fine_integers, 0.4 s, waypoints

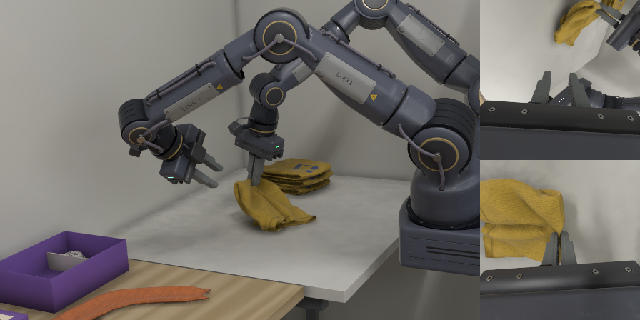R 572 -24 872, 24 -6 -97, 94 -21 25, 3. L 520 242 953, -25 -74 -62, 1 -65 76, 26. Base. Camera -308 1589 1362, 48 -85 -23, -87 -48 -5
57245,-2355,87184,22935,18320,2314,341,52032,24210,95332,22563,-1231,-2945,2638,0,0,0

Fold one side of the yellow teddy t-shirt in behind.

59137,-2823,85214,23798,18728,1323,0,52062,24207,95316,22563,-1232,-2943,2638,-3,2,0
